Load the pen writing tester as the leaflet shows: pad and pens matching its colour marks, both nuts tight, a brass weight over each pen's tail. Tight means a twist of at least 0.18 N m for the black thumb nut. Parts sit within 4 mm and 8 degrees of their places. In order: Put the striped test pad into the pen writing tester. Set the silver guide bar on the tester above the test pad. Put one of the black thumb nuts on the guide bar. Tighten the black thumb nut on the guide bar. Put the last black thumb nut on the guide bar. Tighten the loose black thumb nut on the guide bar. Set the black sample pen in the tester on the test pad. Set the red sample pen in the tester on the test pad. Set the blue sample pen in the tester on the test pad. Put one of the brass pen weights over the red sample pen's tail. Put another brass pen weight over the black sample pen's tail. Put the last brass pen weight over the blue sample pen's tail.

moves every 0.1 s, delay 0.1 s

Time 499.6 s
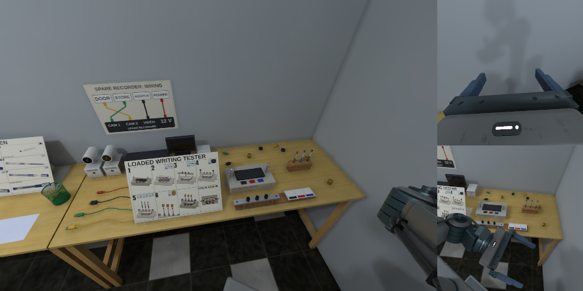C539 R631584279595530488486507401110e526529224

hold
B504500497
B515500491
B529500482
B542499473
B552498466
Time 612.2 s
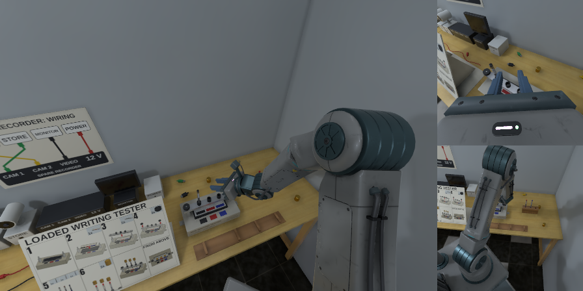C539 R504651374432555549557499582032e553543302

R549499521500505500500
R549500520500505500500
R549500521500505500500
R549502521500505500500
R548505520500506500500
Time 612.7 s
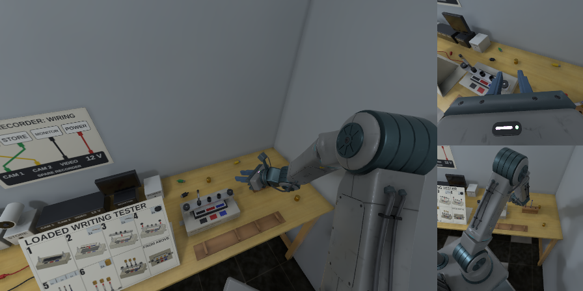C539 R531652384437555555565499576032e563546304

R548508520499507500500
R547512520500508500500
R545519519500509500500
R541527518500511500500
R531534514500511500500
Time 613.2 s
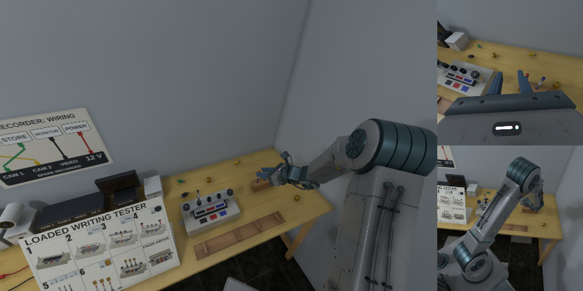C539 R554661393445555563575500566032e573554310

R520537510500510499500e507524519
R507530509500507499500
R497519509500504500500
R496509506
hold
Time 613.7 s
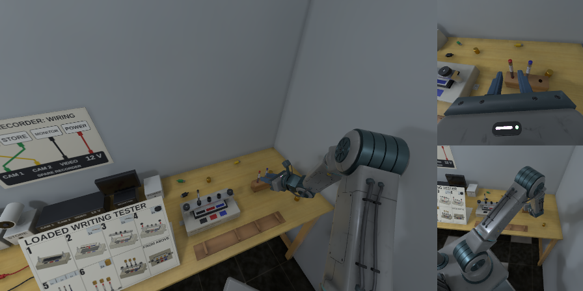C539 R558674398453555568582500557032e575564318

hold
hold
R496504507500500499496
R492509514
R491509516
R492507513
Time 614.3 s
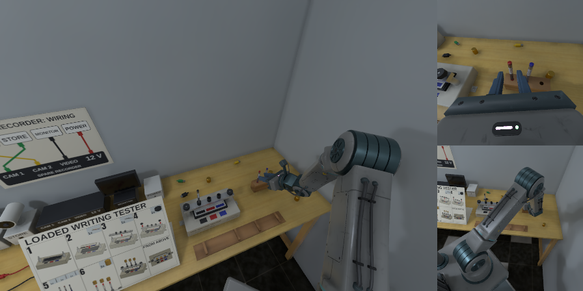C539 R555677403453556568582499557028e574567320

R492505511
R492505510
R495503506
R499501502
hold
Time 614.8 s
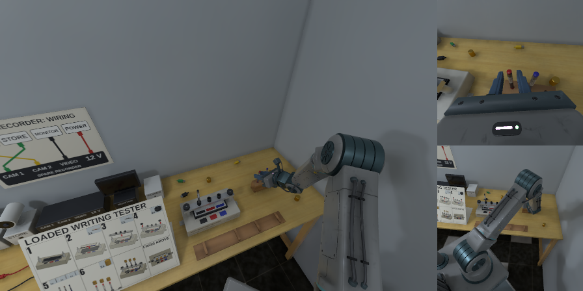C539 R552679407453556568582499557028e572570323

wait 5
R500500499
hold
R500500500
hold
R500500500500500500472
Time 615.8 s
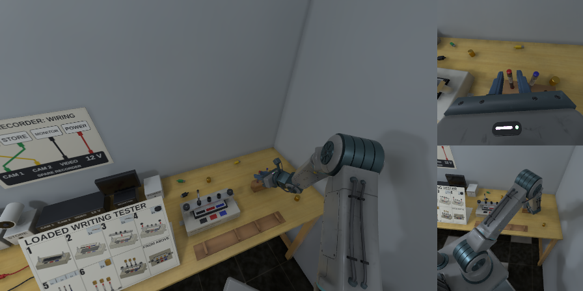C539 R552679407453556568582499557028e572570323

hold
hold
hold
R499494500
R498483500
